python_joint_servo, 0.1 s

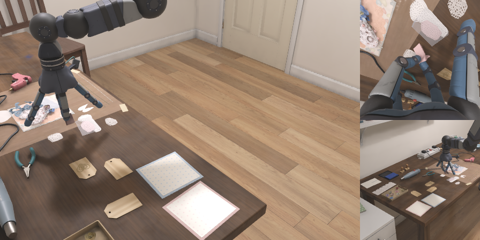R joints 20 20 68 4 -88 -101, 388 -147 74, 0 0 -100, 22 98 0, 0, tips 0 -8 148, 100 0 141, 0 8 147, -100 0 141. Torso joints 656. Base. Camera 660 682 595, -54 -63 -56, -76 65 0
arm.servo_j([0.350, 0.356, 1.183, 0.066, -1.541, -1.768])
arm.gripper.move(0.000)
arm.move_thumb(0.000, -0.008, 0.148)
arm.move_index(0.100, 0.000, 0.141)
arm.move_middle(0.000, 0.008, 0.147)
arm.move_ring(-0.100, 0.000, 0.141)
torso.move(0.656)
base.move(0.000, 0.000, 0.000)

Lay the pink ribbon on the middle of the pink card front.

arm.servo_j([0.246, 0.311, 1.259, 0.102, -1.573, -1.699])
arm.move_thumb(0.000, 0.007, 0.139)
arm.move_index(0.101, 0.000, 0.140)
arm.move_middle(0.000, -0.013, 0.135)
arm.move_ring(-0.101, 0.000, 0.140)
